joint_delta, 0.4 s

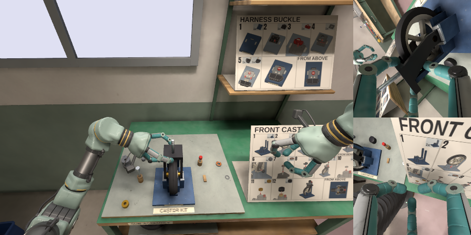R joints 82 74 -67 124 -115 96 -55, 434 -307 230, 28 28 -92, -20 -92 -34, 26, tips 0 -21 133, 18 10 132, -18 10 132. L joints 34 23 -16 107 -129 107 107, 481 58 167, 6 -86 -51, -6 50 -86, 60, tips 0 34 144, 37 -14 145, -36 -16 145. Torso joints 423. Base. Camera 112 4 614, 80 5 -59, 6 -100 0

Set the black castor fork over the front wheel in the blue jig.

R500500500501500500500501i500500500m500500500 L500499499500499500500520t500513503i505489502m495492502 B500500500
